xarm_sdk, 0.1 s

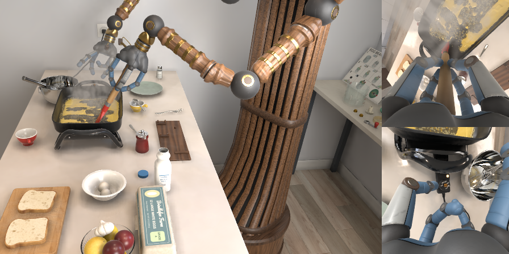R 577 -682 139, 46 10 -88, 20 -98 0, 55, tips 0 -37 179, 141 0 160, 0 38 178, 26 0 113. L 738 -221 272, 41 -26 -87, -61 -79 -5, 20, tips 0 20 178, 21 0 179, 0 -20 178, -19 0 178. Base. Camera 1450 920 844, -62 -61 -49, -73 68 8
right.set_servo_cartesian([576.7, -682.2, 138.8, -179.8, -27.9, 11.6])
right.set_gripper_position(240)
right.move_thumb(0.0, -37.2, 178.6)
right.move_index(140.6, -0.3, 160.2)
right.move_middle(0.4, 37.7, 178.5)
right.move_ring(25.8, 0.1, 113.4)
left.set_servo_cartesian([738.0, -221.4, 272.0, -176.8, -28.9, -39.4])
left.set_gripper_position(88)
left.move_thumb(0.0, 20.2, 178.1)
left.move_index(20.6, 0.5, 178.9)
left.move_middle(0.4, -19.6, 178.2)
left.move_ring(-19.1, 0.1, 177.6)
base.move(0.0, 0.0, 0.0)

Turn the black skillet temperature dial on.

right.set_servo_cartesian([576.8, -682.2, 138.4, -179.8, -27.9, 11.6])
right.move_index(140.1, -0.4, 160.6)
right.move_middle(0.4, 37.9, 178.4)
right.move_ring(25.9, 0.1, 112.9)
left.set_servo_cartesian([710.8, -229.0, 299.8, -178.0, -20.0, -38.9])
left.set_gripper_position(23)
left.move_thumb(-2.0, 2.2, 167.9)
left.move_index(-9.3, -0.3, 160.0)
left.move_middle(-0.3, 5.5, 162.1)
left.move_ring(9.0, 1.0, 159.4)
base.move(-0.1, 0.0, 0.0)
